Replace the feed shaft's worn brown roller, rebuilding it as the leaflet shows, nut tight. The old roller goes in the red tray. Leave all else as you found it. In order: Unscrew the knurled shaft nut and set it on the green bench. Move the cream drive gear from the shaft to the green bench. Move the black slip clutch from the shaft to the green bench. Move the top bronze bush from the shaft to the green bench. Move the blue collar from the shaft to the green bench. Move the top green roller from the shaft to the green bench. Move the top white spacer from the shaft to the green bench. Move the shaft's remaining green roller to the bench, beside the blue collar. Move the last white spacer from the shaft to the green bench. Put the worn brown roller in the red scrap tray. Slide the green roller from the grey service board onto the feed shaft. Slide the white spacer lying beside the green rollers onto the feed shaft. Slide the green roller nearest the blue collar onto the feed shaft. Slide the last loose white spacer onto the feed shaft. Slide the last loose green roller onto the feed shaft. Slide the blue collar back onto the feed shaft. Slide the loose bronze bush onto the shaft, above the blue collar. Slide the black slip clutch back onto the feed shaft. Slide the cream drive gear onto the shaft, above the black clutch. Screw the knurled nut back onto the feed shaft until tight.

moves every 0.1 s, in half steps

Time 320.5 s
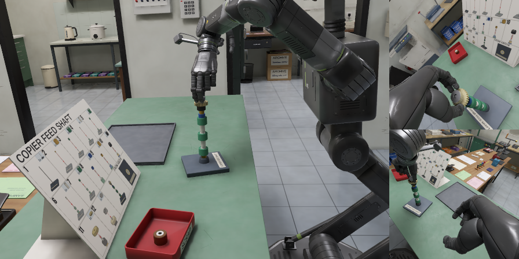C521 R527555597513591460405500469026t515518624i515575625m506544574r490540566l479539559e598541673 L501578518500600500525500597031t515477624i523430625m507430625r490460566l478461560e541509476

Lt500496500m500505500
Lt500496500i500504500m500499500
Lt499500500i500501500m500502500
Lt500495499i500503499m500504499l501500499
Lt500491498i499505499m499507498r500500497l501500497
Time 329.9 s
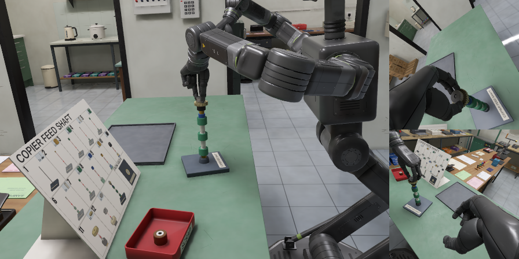C521 R527555596513591460405500469026t515518624i515575625m506544574r490540566l479539559e598542673 L501579518500600500515500401021t516471624i524435626m506435626r490458556l478458551e545545430

L500498498500608500500t499489497i499506498m500507498
L500500498500590500500t499488497i499507498
L500500498500564500500t499487496m500508497e465506546
L500500498500534500500
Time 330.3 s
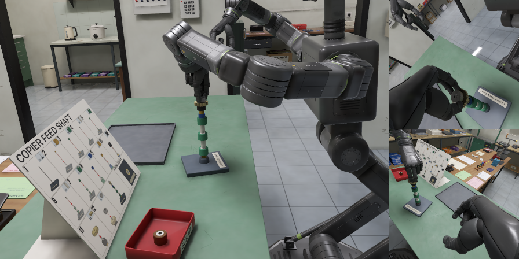C521 R527555597513591460405500469026t515518624i515575625m506544574r490540566l479539559e598541673 L501579518500600501465501406021t516471624i524435625m506435626r490457556l478458551e536550439

hold
L500498498498502500500
hold
Lt499490498i499506499m500506498
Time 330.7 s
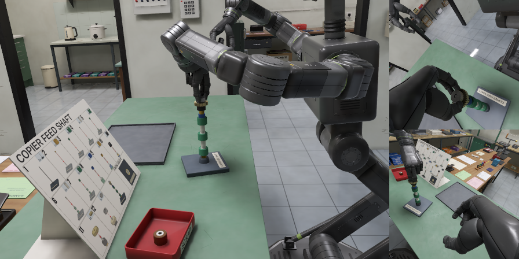C521 R528555596513591460405500469026t515518624i515575625m506544574r490540566l479539559e598541673 L501579518500600501459500409020t515471624i524435625m506435626r490457556l478458551e535549440

Lt499495499i499503499m500503499
Lt500500499i500500499m499500500
Lt500501500i500499500m500499500
Lt500501500i500498500m500499500
Lt500502500i500498500m500498500
Lt500503500i500497500m500497500
Lt500505500i500495500m500494499r500501504l500500502
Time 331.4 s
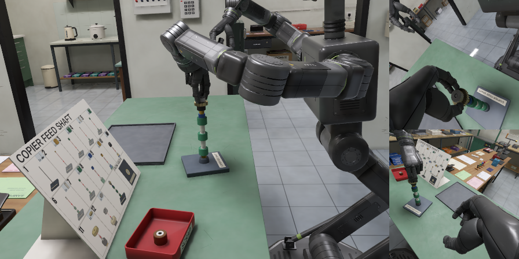C521 R527555596513591460405500469026t515518624i515575625m506544574r490540566l479539559e598541673 L501579518500600500459500409028t515475624i524431625m506431626r490457556l478458551e535549440

Li500497500m500496499l501502505
Li500498500r500503504l501503504
Lr500501505l501502504
L502498498500488500500r500501505l500500503
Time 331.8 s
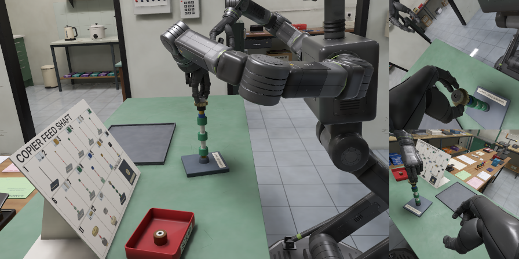C521 R527555596513591460405500469026t515518624i515575625m506544574r490540566l479539559e598541673 L501579518500600500459500409034t515478624i524428625m506428625r490460562l479461556e535549440

L502498498500470500500r500499503l500500503
L502498498500442500500r500500502
L505498497500414500500e543482447
L505498497500398500500r500500501l501500501
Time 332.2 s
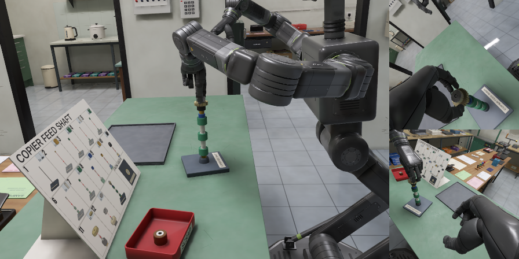C521 R527555596513591460405500469026t515518624i515575625m506544574r490540566l479539559e598541673 L501579518500600499501499400035t515478624i524428625m506428625r490460565l478461559e540548434

L504498499502394500500e549464456
L504498501502394500500
L504498501502396500500
L504498501500396500500
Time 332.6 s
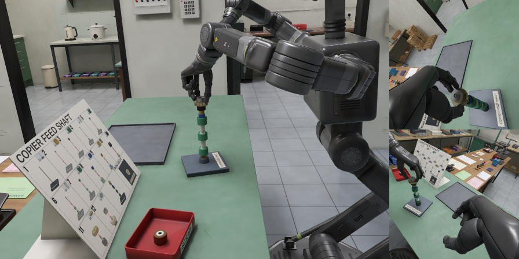C521 R528555596513591460405500469026t515518624i515575625m506544574r490540566l479539559e598541673 L501579518500600500559499419035t515478624i524428625m506428625r490460566l479461559e548541428

L502498502500396500500e500446522
L502496502500394500500
L500496502500390502500
L500498502500388502500
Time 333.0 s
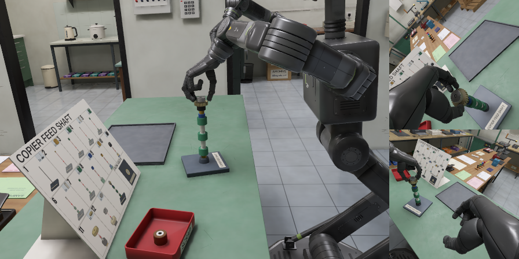C521 R528555596513591460405500469026t515518624i515575625m506544574r490540566l479539559e598541673 L502579518500600500597500476035t515478624i524428625m506428625r490460566l479461559e546531435

L500498500500388500500e466442593
L500498500500386500500
L500498500498386498500
L502500500498386498500e481450612
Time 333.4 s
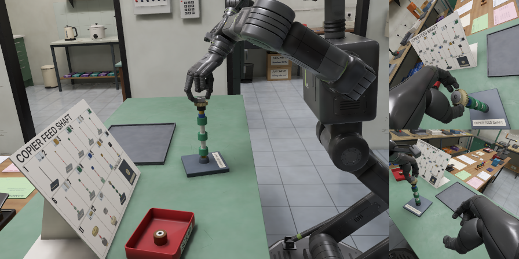C521 R528555597513591460405500469026t515518624i515575625m506544574r490540566l479539559e598541673 L501579518500600501583500556035t515478624i524428625m506428625r490460566l479461559e540521453

L502500500498388498500e501436614
L502498498498394500500e514436609
L502496498500414500500e511460583
L502498498500440500500
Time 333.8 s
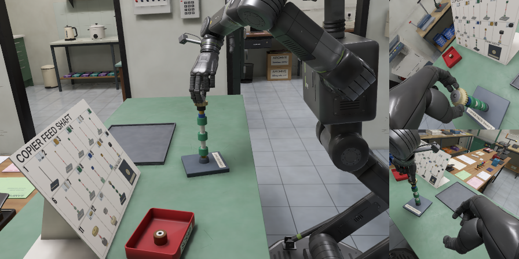C521 R528555597513591460405500469026t515518624i515575625m506544574r490540566l479539559e598541673 L501579519500600500533500594035t515478624i524428625m506428625r490460566l479461559e541511472

L501498496500470500500
hold
hold
Lt500497500i500504500m500503500
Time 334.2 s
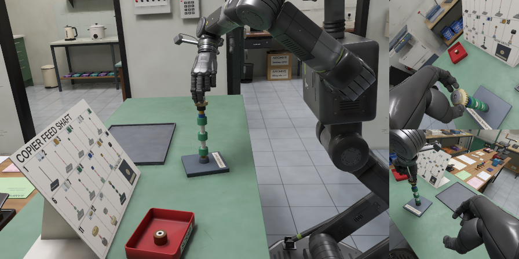C521 R527555596513591460405500469026t515518624i515575625m506544574r490540566l479539559e598541673 L501579518500600500525500597035t515478624i524428625m506428625r490460566l479461559e540511475

Lt500496500i500505500m500505500
Li500505500
Lt500496500i500505500m500505500
Li500504500m500505500
